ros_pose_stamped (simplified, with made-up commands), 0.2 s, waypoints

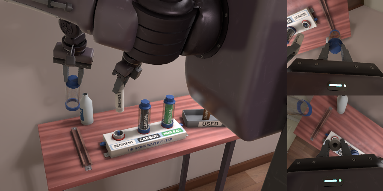R 526 125 250, 31 24 -92, 61 -79 0, 30. L 525 282 311, 32 4 -95, 38 91 17, 32. Base. Camera -275 414 696, 78 -38 -49, -42 -91 4
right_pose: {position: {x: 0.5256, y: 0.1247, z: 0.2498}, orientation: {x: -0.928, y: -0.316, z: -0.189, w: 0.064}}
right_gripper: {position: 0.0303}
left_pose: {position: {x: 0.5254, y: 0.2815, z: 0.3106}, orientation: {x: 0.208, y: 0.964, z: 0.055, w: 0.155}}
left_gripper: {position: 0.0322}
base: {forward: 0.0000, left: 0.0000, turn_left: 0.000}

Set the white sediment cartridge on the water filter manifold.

right_pose: {position: {x: 0.5199, y: 0.1332, z: 0.1760}, orientation: {x: -0.927, y: -0.317, z: -0.190, w: 0.066}}
right_gripper: {position: 0.0000}
left_pose: {position: {x: 0.5256, y: 0.2805, z: 0.3111}, orientation: {x: 0.208, y: 0.965, z: 0.055, w: 0.153}}
left_gripper: {position: 0.0000}
base: {forward: -0.0001, left: -0.0001, turn_left: 0.000}
